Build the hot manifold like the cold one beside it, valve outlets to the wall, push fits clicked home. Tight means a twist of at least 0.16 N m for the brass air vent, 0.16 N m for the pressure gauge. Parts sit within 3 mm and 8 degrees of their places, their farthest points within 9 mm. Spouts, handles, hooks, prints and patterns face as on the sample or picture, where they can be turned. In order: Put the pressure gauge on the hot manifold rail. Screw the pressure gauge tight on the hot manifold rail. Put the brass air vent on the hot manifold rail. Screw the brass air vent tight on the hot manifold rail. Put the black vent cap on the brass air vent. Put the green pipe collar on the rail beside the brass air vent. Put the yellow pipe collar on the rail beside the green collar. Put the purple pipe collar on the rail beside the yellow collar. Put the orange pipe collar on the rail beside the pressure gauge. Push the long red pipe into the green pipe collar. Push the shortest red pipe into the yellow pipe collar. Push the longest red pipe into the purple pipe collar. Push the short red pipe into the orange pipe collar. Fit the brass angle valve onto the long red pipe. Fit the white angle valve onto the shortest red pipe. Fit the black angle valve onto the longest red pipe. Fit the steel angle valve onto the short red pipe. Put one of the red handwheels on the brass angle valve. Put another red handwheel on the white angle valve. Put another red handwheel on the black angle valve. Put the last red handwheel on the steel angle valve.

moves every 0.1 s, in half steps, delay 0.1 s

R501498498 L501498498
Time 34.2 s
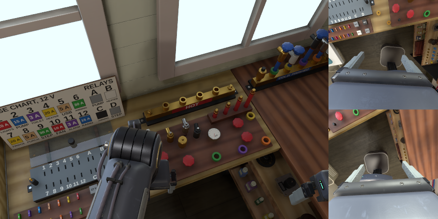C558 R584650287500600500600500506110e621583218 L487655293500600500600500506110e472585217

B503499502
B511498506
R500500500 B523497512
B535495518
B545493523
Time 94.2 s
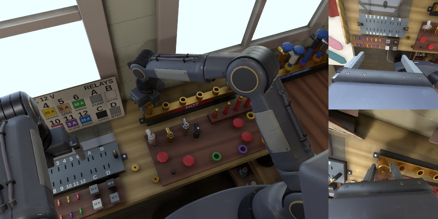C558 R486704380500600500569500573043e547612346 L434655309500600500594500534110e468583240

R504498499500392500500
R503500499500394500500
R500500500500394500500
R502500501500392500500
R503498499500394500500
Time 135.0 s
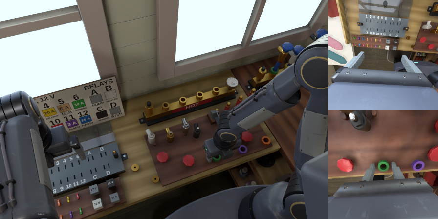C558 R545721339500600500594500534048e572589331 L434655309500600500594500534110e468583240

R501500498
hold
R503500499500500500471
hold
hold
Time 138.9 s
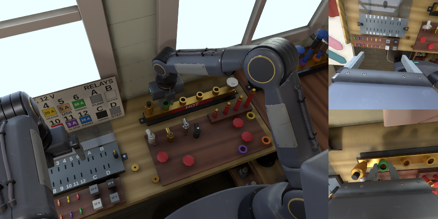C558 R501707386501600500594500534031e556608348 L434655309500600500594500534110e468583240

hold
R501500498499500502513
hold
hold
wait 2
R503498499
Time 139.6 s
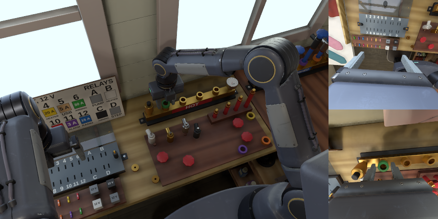C558 R501707386500600500594500534044e556608348 L434655309500600500594500534110e468583240

R503494499
R503480499
R507466498502500501500
R537456497504500501500
R572456494506498502500
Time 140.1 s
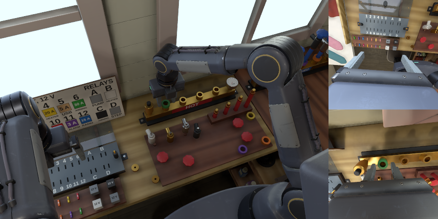C558 R502702386500600500594500534044e558606347 L434655309500600500594500534110e468583240

R596464493508498503500
R603472491508498503500
R607476492509498503500
R603478493509496503500
R603478491509496503500
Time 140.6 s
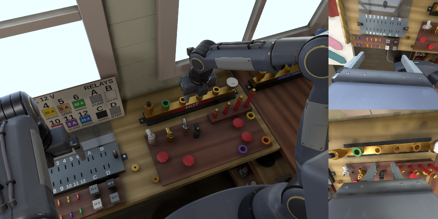C558 R528694384496600508593501536044e578593339 L434655309500600500594500534110e468583240

R605476492509496503500
R603476491509498503500
R603478493509498503500
R605476493509496503500
R605476492509496503500
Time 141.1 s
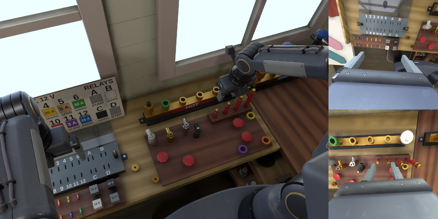C558 R555688383492598517592501539044e598585325 L434655309500600500594500534110e468583240

R605480492509498503500
R602492490509498503500
R584526492508498503500
R563562495508498503500
R533590497
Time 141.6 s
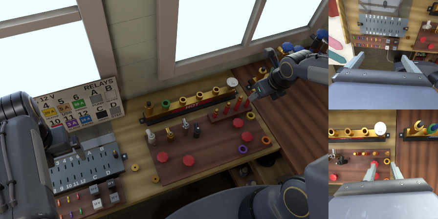C558 R580689381488596525591501541044e611583310 L434655309500600500594500534110e468583240

R513598498504500499500
R503594499
R499578497
R501554498500500500500
R501532498
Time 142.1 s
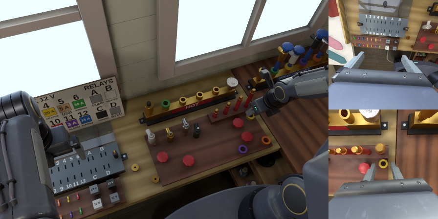C558 R583713381488596527591500542044e607588328 L434655309500600500594500534110e468583240

R501514498
R501506498
hold
hold
hold
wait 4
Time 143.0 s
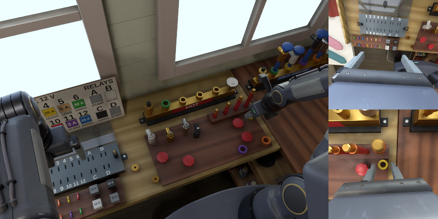C558 R583716381488596527591500542044e605590332 L434655309500600500594500534110e468583240

R499498497
hold
R498500499
hold
hold
R501508498
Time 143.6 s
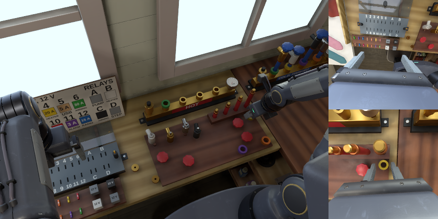C558 R583716381488596527591500542044e605590333 L434655309500600500594500534110e468583240

R500516500
R500520500
R501518498
R501510498
hold
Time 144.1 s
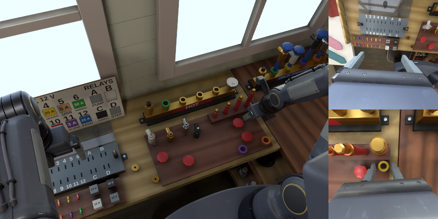C558 R583720381488596527591500542044e603592336 L434655309500600500594500534110e468583240

hold
R501498498500500500475
hold
hold
hold
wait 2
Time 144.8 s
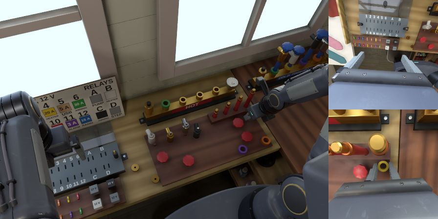C558 R583720381488596527591500542031e603593337 L434655309500600500594500534110e468583240

R501496498
R501482498
R501464498
R501436498
R501410498
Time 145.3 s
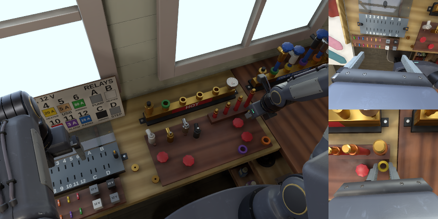C558 R583715381488596527591500542031e604591333 L434655309500600500594500534110e468583240

R500398500
R498394499
R489398500
R473408503500502500500
R443446509
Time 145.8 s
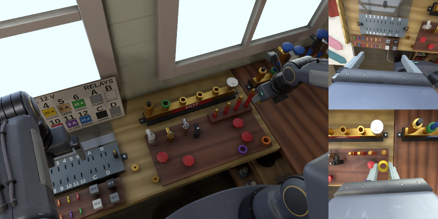C558 R581688381488596527591500541031e611583311 L434655309500600500594500534110e468583240

R416488514500502500500
R403518516500504500500
R400530517
R401536515501502503500
R403536516501502503500
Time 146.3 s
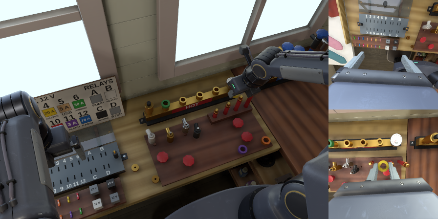C558 R558688385489596527592500539031e604584319 L434655309500600500594500534110e468583240

R403536514500504500500
R403536516
R403536516502502501500
R405534514501504503500
R419530513
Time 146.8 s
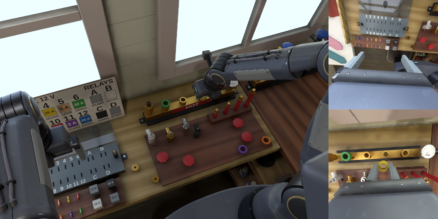C558 R532699390490596527593500536031e584589334 L434655309500600500594500534110e468583240

R433524510500502500500
R453516506500502500500
R471510502
R489504502
hold
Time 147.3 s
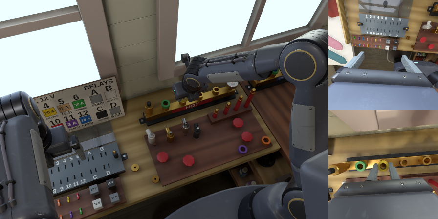C558 R517704392490596527594500534031e569595339 L434655309500600500594500534110e468583240

hold
hold
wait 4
R501504498502502501500
R501510498
R503512499
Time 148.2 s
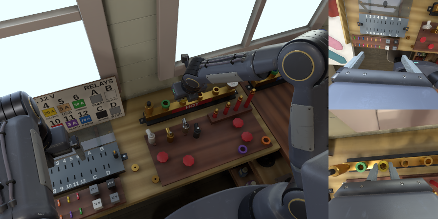C558 R517705392490595528594500534031e569595340 L434655309500600500594500534110e468583240

R502508501
R503504499
hold
hold
R503500499500500500517
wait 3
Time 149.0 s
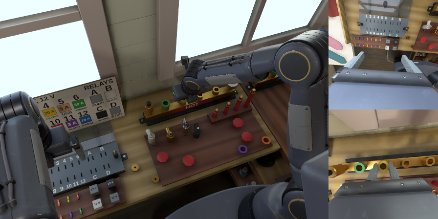C558 R517706392490595528594500533031e567596340 L434655309500600500594500534110e468583240

hold
hold
R500490500
R500474500
R510456491498500499500
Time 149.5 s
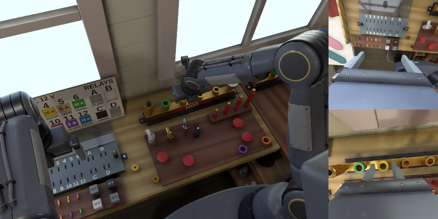C558 R517706392490595528594500533048e568596340 L434655309500600500594500534110e468583240

R525442477496500499500
R545454459494502498500
R566482441492504497500
R578508431489504496500
R581520430486504497500
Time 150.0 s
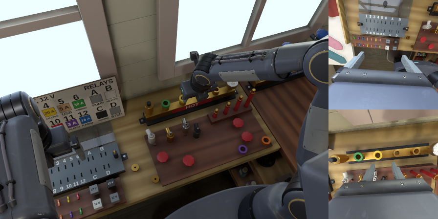C558 R526696384492597524595500532048e578589333 L434655309500600500594500534110e468583240

R582526428486504497500
R580528427487504495500
R579526429487504495500
R578526431487504495500
R577530430487504495500
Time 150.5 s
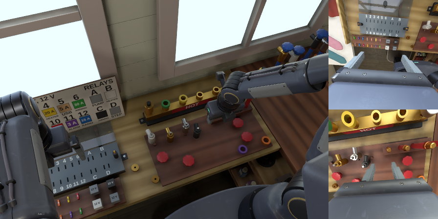C558 R548703365496599513596500529048e590585326 L434655309500600500594500534110e468583240

R576534432487504495500
R570536436486504497500
R558538447488502498500
R542534462492502497500
R523528478e496510522
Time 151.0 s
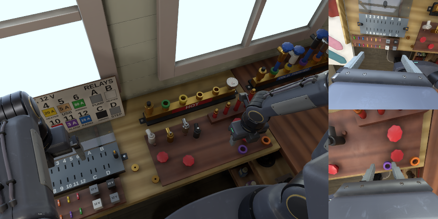C558 R566712349499600502597500526048e596585325 L434655309500600500594500534110e468583240

R510518491e495508519
R503510497e494504511
Re495502502
hold
hold
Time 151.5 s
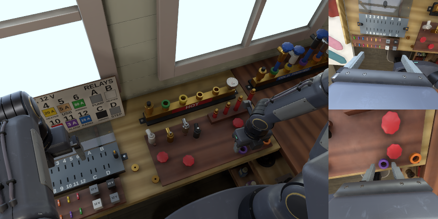C558 R569717346500600500597500525048e595586328 L434655309500600500594500534110e468583240

hold
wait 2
R503508499
R503518499
R503520499
R503516499
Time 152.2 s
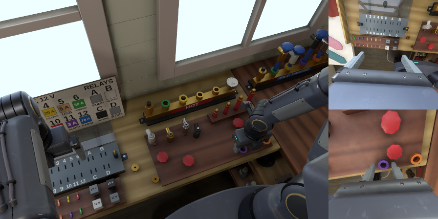C558 R569719346500600500597500525048e593587330 L434655309500600500594500534110e468583240

hold
R501502498
hold
hold
R503500499500500500472
hold
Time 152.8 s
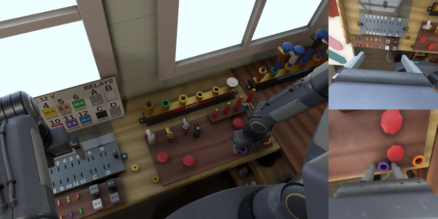C558 R569721346500600500597500525048e591588332 L434655309500600500594500534110e468583240

hold
R501498498
hold
hold
R501496498
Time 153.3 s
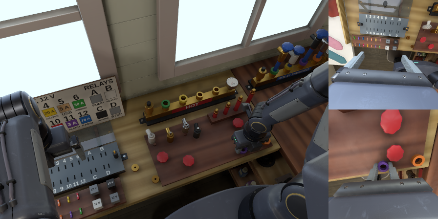C558 R569721346500600500597500525030e591588332 L434655309500600500594500534110e468583240

R501482498
R501464498
R500438500
R496418505
R482420527500498500500
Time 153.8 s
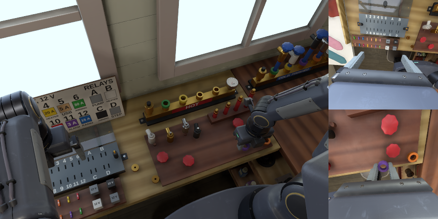C558 R569711347500600500597500525030e598585325 L434655309500600500594500534110e468583240

R466436552
R451460571498496499500
R443480581
R443496586500496500500
R443502586502496501500
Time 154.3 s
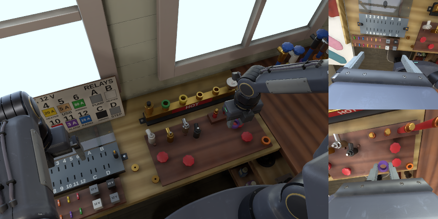C558 R558699363501600499596500528030e599585323 L434655309500600500594500534110e468583240

R445506582502496501500
R444508584502496501500
R444508584501496503500
R445508580501496503500
R452512572502496501500
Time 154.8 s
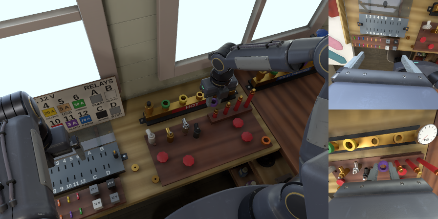C558 R542701386500600499595500532030e586593340 L434655309500600500594500534110e468583240

R462514558
R473514539502498501500
R485512522
R495506509
hold
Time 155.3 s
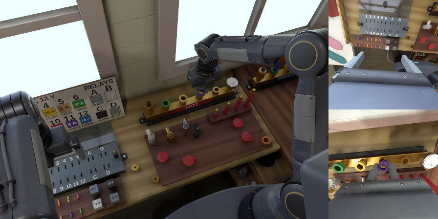C558 R534705398500600500594500533030e577601349 L434655309500600500594500534110e468583240

hold
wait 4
R501504498
R501510498500498500500
R503512499
R503508499
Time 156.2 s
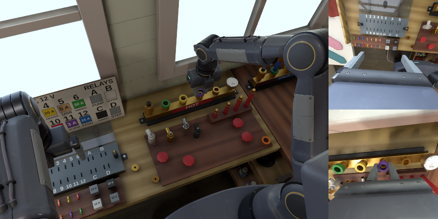C558 R534706398500600500594500534030e577602350 L434655309500600500594500534110e468583240

hold
R501500498
hold
hold
R500500500500500500518
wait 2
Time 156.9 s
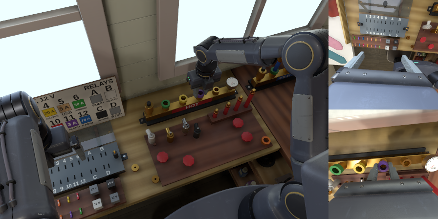C558 R534707398500600500594500534030e576603350 L434655309500600500594500534110e468583240

hold
hold
hold
R503488497
R503470499
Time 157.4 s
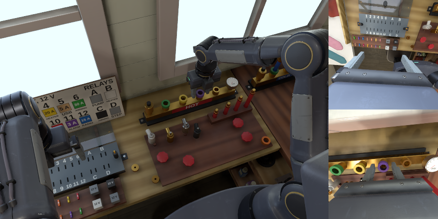C558 R534707398500600500594500534048e576603350 L434655309500600500594500534110e468583240

R506446494
R516422487
R539426469
R567452452
R587478438
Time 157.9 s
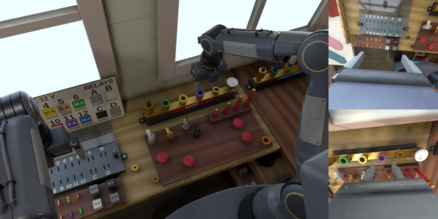C558 R537693395500600500594500534048e582595343 L434655309500600500594500534110e468583240

R589494432
R589502430
R591506431
R592508434498500499500
R590508433
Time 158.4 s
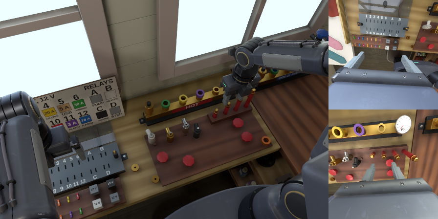C558 R561691378500600501594500534048e599586327 L434655309500600500594500534110e468583240

R589514432
R585524435
R580542440
R569562446
R553574460
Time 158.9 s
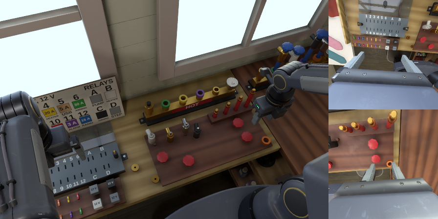C558 R584697361500600500594500534048e610583312 L434655309500600500594500534110e468583240

R533580474
R517566487
R506544494
R503526497
R501512498
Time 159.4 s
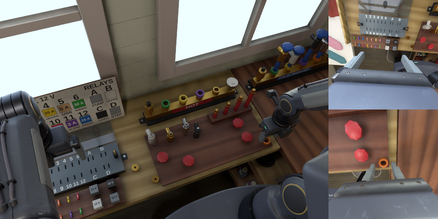C558 R592715355500600500594500534048e608587323 L434655309500600500594500534110e468583240

hold
hold
hold
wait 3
R501508498
R501518498
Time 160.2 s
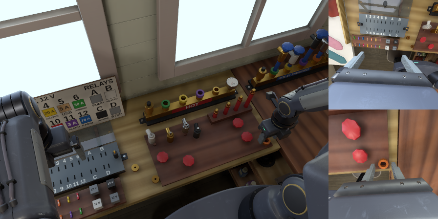C558 R592717355500600500594500534048e608587325 L434655309500600500594500534110e468583240

R503520499
R503516499
R501508498
hold
hold
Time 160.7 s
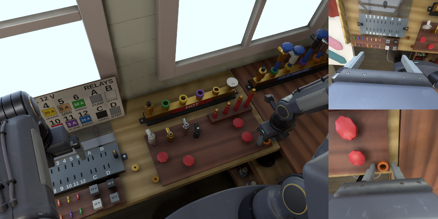C558 R592721355500600500594500534048e606589330 L434655309500600500594500534110e468583240

hold
R500500500500500500472
hold
R501498498
hold
hold
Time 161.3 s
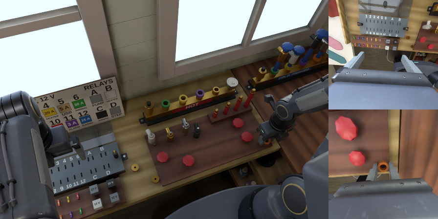C558 R592721355500600500594500534031e606589330 L434655309500600500594500534110e468583240

hold
R501490498
R501474498
R501448498
R500420500
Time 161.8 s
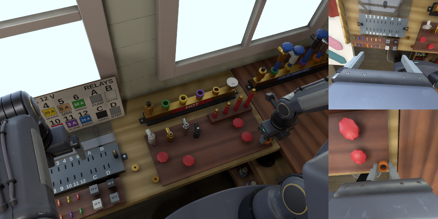C558 R592717355500600500594500534031e607588327 L434655309500600500594500534110e468583240

R493404508
R481408523
R463420544
R448440562
R437460575
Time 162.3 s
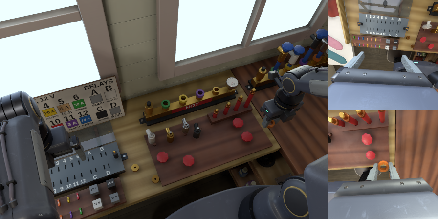C558 R587695361500600500594500534031e612583309 L434655309500600500594500534110e468583240

R433476580
R433486580
R430490581
R433494580
R433498580
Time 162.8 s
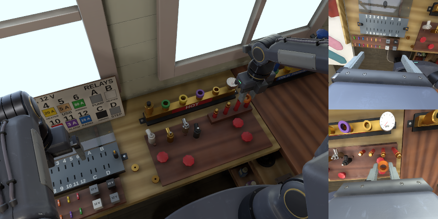C558 R568689383500600499594500534031e602586326 L434655309500600500594500534110e468583240

R433510580
R437526573
R448544560
R466558541
R484556522
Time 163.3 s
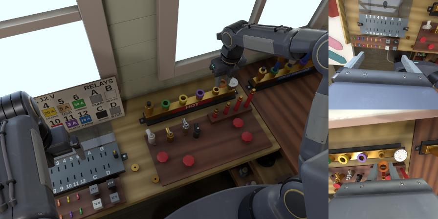C558 R552696402500600499594500534031e589596344 L434655309500600500594500534110e468583240

R495540507
R500522500
R501510498
R503504499
R503500499
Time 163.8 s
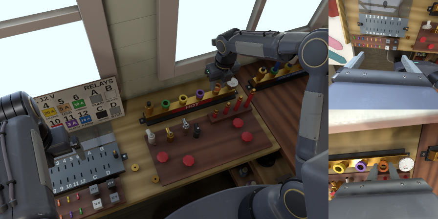C558 R550705404500600500594500534031e585601350 L434655309500600500594500534110e468583240

hold
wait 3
R501504498
R501508498
R503510499
R502508501
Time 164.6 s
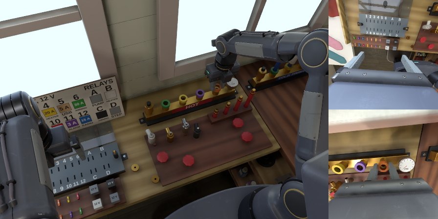C558 R550706404500600500594500534031e585602350 L434655309500600500594500534110e468583240

hold
hold
R501500498
hold
hold
hold
R501498498500500500513
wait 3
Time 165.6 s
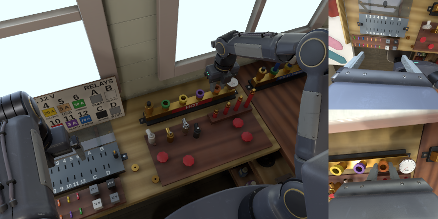C558 R550707404500600500594500534031e584602351 L434655309500600500594500534110e468583240

hold
hold
R501490498
R501476498
R510456491
